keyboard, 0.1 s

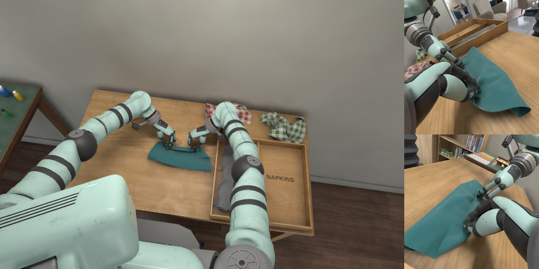R 8 956 442, -6 91 -40, -99 -1 14, 0, tips 14 37 103, 17 49 105, 4 44 104. L -112 951 453, -5 91 -40, -99 1 13, 0, tips 11 -40 102, 19 -44 105, 2 -46 105. Base. Camera 985, 3 88 47, 100 -3 0

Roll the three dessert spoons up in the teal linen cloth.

R> d1 f2 w2 i2 L> f1 w2 i2
